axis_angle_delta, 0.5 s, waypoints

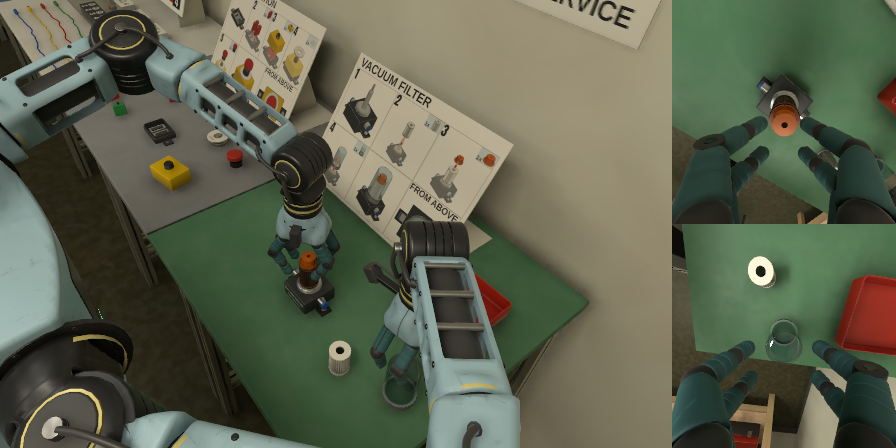R 443 -264 131, 0 0 -100, 100 8 0, 58, tips 19 -37 131, 19 37 131, -19 37 131, -19 -37 131. L 445 -24 112, 0 0 -100, 55 -84 0, 33, tips 18 24 131, 19 -25 131, -19 -24 131, -19 24 131. Base. Camera 105 -465 762, 48 52 -71, 75 -66 2

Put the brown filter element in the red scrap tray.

right position: 0.0 0.0 0.0; gripper: 5.9; thumb: 0.0 0.0 0.0; middle: 0.0 0.0 0.0
left position: 0.2 2.4 0.0; rotation: 0.00 0.00 -1.00 78.3; gripper: 3.3; index: 0.0 0.0 0.0; middle: 0.0 0.0 0.0; ring: 0.0 0.0 0.0
base: 0.0 0.0 0.0
